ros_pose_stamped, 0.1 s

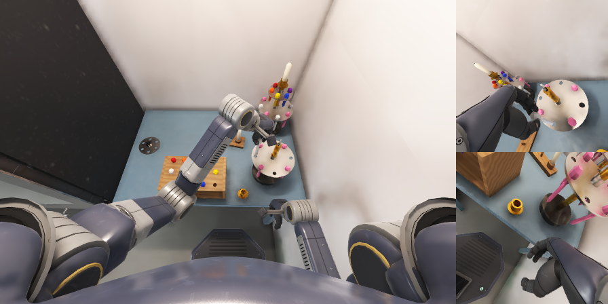R 213 -191 63, -42 1 -91, 91 0 -42, 41, tips 15 19 124, 24 75 126, 7 74 125, -10 40 66, -22 39 60. L 456 -119 280, 0 -1 -100, -65 76 0, 13, tips 15 -32 124, 24 -59 125, 7 -61 126, -10 -43 56, -22 -42 51. Base. Head 0 59. Camera 100 -1 786, 52 0 -86, 0 -100 0
right_pose: {position: {x: 0.2126, y: -0.1908, z: 0.0632}, orientation: {x: -0.692, y: -0.689, z: 0.150, w: 0.155}}
right_gripper: {position: 0.0405}
right_thumb: {thumb_x: 0.0151, thumb_y: 0.0189, thumb_z: 0.1244}
right_index: {index_x: 0.0243, index_y: 0.0746, index_z: 0.1257}
right_middle: {middle_x: 0.0066, middle_y: 0.0742, middle_z: 0.1254}
right_ring: {ring_x: -0.0099, ring_y: 0.0401, ring_z: 0.0659}
right_little: {little_x: -0.0215, little_y: 0.0388, little_z: 0.0597}
left_pose: {position: {x: 0.4562, y: -0.1188, z: 0.2804}, orientation: {x: 0.343, y: -0.939, z: 0.003, w: 0.001}}
left_gripper: {position: 0.0135}
left_thumb: {thumb_x: 0.0149, thumb_y: -0.0316, thumb_z: 0.1244}
left_index: {index_x: 0.0235, index_y: -0.0593, index_z: 0.1253}
left_middle: {middle_x: 0.0066, middle_y: -0.0609, middle_z: 0.1259}
left_ring: {ring_x: -0.0101, ring_y: -0.0430, ring_z: 0.0561}
left_little: {little_x: -0.0219, little_y: -0.0417, little_z: 0.0511}
base: {forward: 0.0000, left: 0.0000, turn_left: 0.000}
head: {pan: 0.000, tilt: 1.028}

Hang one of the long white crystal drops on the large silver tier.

right_pose: {position: {x: 0.2127, y: -0.1907, z: 0.0632}, orientation: {x: -0.692, y: -0.689, z: 0.150, w: 0.154}}
right_gripper: {position: 0.0407}
right_thumb: {thumb_x: 0.0152, thumb_y: 0.0184, thumb_z: 0.1244}
right_middle: {middle_x: 0.0066, middle_y: 0.0740, middle_z: 0.1253}
right_ring: {ring_x: -0.0099, ring_y: 0.0401, ring_z: 0.0654}
right_little: {little_x: -0.0209, little_y: 0.0389, little_z: 0.0591}
left_pose: {position: {x: 0.4555, y: -0.1204, z: 0.2707}, orientation: {x: 0.343, y: -0.939, z: 0.001, w: -0.008}}
left_gripper: {position: 0.0004}
left_thumb: {thumb_x: 0.0162, thumb_y: -0.0443, thumb_z: 0.1205}
left_index: {index_x: 0.0225, index_y: -0.0539, index_z: 0.1238}
left_middle: {middle_x: 0.0061, middle_y: -0.0543, middle_z: 0.1233}
left_ring: {ring_x: -0.0104, ring_y: -0.0424, ring_z: 0.0563}
left_little: {little_x: -0.0214, little_y: -0.0413, little_z: 0.0514}
